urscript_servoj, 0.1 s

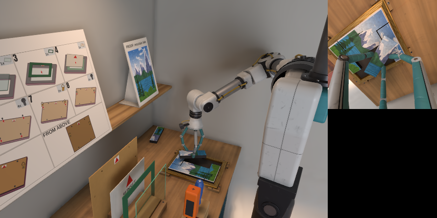R joints 76 69 -110 120 67 -65 109, 434 -347 65, 0 0 -100, 61 -80 0, 47, tips 0 -35 199, 21 17 198, -21 17 198. Torso joints 523. Base. Camera -25 639 775, 50 -77 -40, -83 -56 3
servoj([1.3239, 1.2088, -1.9149, 2.0884, 1.1765, -1.1338, 1.9059])
rq_move(187)
set_thumb([0.000, -0.035, 0.199])
set_index([0.021, 0.017, 0.198])
set_middle([-0.021, 0.017, 0.198])
set_torso([0.523])
set_base([0.000, 0.000, 0.0000])

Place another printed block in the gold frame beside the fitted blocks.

servoj([1.2679, 1.2825, -1.9024, 2.1435, 1.1241, -1.1173, 2.3210])
rq_move(208)
set_thumb([0.000, -0.021, 0.196])
set_index([0.015, 0.009, 0.196])
set_middle([-0.015, 0.009, 0.196])
set_base([0.000, 0.000, -0.0003])
